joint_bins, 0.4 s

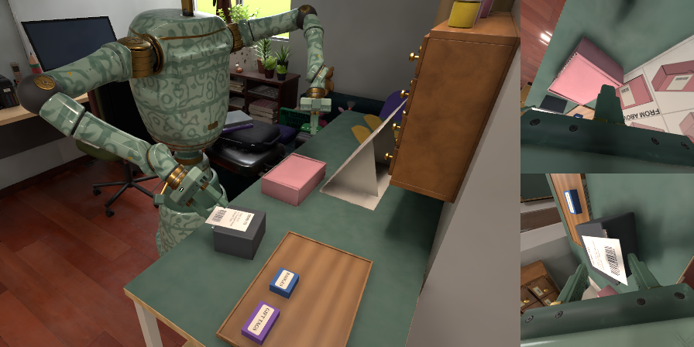R joints 87 84 -122 120 -5 -27 11, 463 -365 92, 76 21 -61, -59 -15 -79, 64. L joints 121 37 -138 106 113 -29 1, 513 145 151, 22 -41 -88, 87 49 -1, 0. Torso joints 322. Base. Camera 926 -889 629, -45 73 -52, 84 54 2

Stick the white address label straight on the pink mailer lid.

129 132 128 131 128 129 125 0 127 128 128 127 129 128 127 0 128 128 128 128
